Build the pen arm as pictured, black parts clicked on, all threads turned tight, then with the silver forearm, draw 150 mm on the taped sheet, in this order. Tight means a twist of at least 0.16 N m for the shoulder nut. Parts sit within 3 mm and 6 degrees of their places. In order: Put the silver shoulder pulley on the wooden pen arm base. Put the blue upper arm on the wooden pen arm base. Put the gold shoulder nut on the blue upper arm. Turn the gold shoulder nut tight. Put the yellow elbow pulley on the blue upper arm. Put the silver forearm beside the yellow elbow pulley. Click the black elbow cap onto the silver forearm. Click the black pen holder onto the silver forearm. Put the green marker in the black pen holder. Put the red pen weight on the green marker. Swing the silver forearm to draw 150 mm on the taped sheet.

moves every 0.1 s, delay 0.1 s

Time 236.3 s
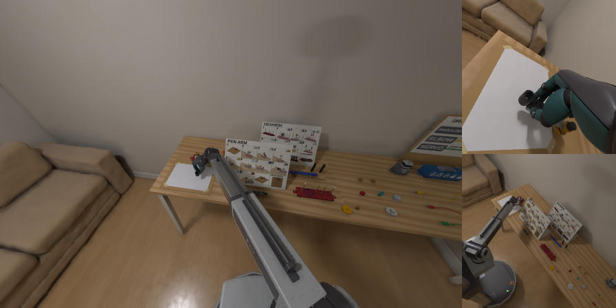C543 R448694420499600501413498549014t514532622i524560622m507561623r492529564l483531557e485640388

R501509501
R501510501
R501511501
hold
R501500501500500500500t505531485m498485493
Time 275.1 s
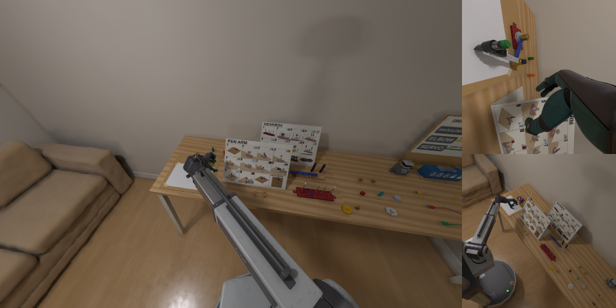C543 R484668408560579515479497598054t515512622i524583623m506579623r491531579l482532570e477625354

R567498493498515509500t500505500i500496500m500496500
R566498493499514509500t500506500i500496500
R567498493499514509500t500500499i499497500m500496500r500500499
R567498493499514509500t501513497i499489499m500491498r500499496l501500498
R567497493500514508500t500498500i500498500m500501500r500500499l500500501
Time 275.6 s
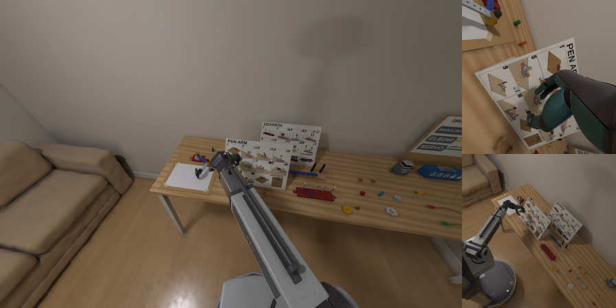C543 R517668403547588499505499600039t515519621i523574623m506572623r491531578l482532570e506620353

R567497492500513508500t500500501
R567497492501512507500t499497501
R567497493501512507500i500502500
R567496494501512507500
R568495494502512506500
